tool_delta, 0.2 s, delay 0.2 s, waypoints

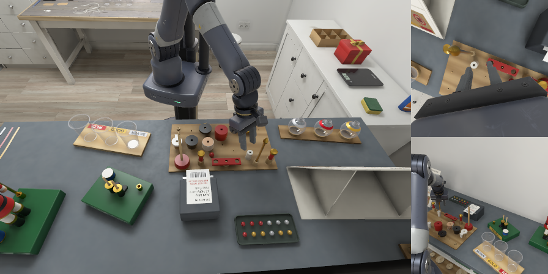R 165 549 397, 21 94 -26, -77 0 -63, 35. Base. Camera 667, 3 79 61, 100 -3 0

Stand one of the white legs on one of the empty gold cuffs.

R497476534500501500500 B500500500
